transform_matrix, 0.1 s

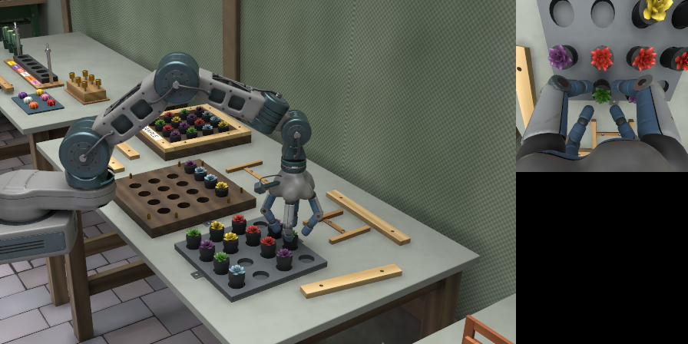R 666 -193 65, 0 0 -100, 50 87 0, 49, tips 0 -34 157, 34 0 157, 0 34 157, -35 0 157. Base. Camera 87 -1547 894, 31 85 -42, 94 -34 1
matrix: -0.866 0.500 -0.001 0.666 0.500 0.866 0.002 -0.193 0.002 0.001 -1.000 0.065; gripper: 0.049; thumb: 0.000 -0.034 0.157; index: 0.034 0.000 0.157; middle: 0.000 0.034 0.157; ring: -0.035 0.000 0.157
base: 0.000 0.000 0.000

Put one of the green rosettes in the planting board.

matrix: -0.866 0.500 0.001 0.666 0.500 0.866 0.001 -0.193 0.000 0.001 -1.000 0.045; gripper: 0.041; thumb: 0.000 -0.029 0.157; index: 0.029 0.000 0.157; middle: 0.000 0.029 0.157; ring: -0.031 0.000 0.157
